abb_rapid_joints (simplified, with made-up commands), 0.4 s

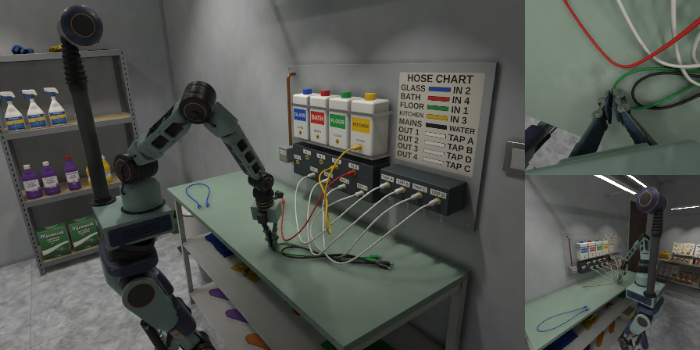R joints 65 50 38 119 -48 20 -28, 433 -183 27, 20 15 -97, 56 -83 -1, 5. Torso joints 398. Base. Camera -203 -1215 700, 48 82 -32, 85 -53 -6
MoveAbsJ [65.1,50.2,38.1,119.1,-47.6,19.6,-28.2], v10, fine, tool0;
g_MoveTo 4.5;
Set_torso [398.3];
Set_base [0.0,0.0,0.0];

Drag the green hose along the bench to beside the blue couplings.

MoveAbsJ [58.1,44.0,32.9,127.0,-47.6,12.5,-19.5], v150, fine, tool0;
g_MoveTo 0.0;
Set_base [0.2,0.0,0.0];
